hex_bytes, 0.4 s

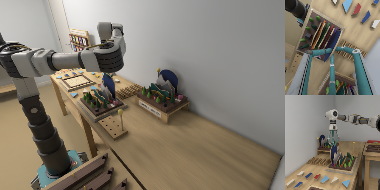R -238 357 931, -7 99 8, 78 1 62, 12, tips 0 -8 199, 14 6 200, -13 7 200. Base. Camera 554, -1 48 88, 100 2 0

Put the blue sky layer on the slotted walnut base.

7F07E48217FF7E2800FFF800800800800800800800800800800800800
